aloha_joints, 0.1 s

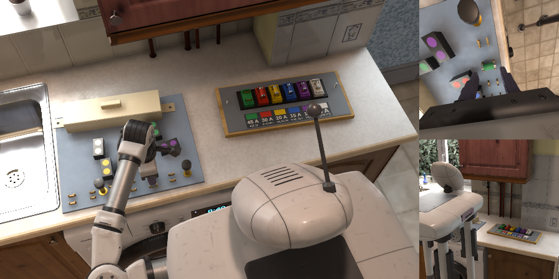R joints -97 97 74 126 75 98 62, 556 200 77, 1 -1 -100, -100 6 -1, 46. Torso joints 614. Base. Camera -58 200 1252, 49 -14 -86, -30 -95 -1
[-1.685, 1.694, 1.297, 2.195, 1.306, 1.703, 1.089, 0.42, 0.614, 0.000, 0.000, 0.000]

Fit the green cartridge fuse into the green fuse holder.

[-1.687, 1.688, 1.311, 2.201, 1.320, 1.696, 1.089, 0.42, 0.614, 0.000, 0.000, 0.000]
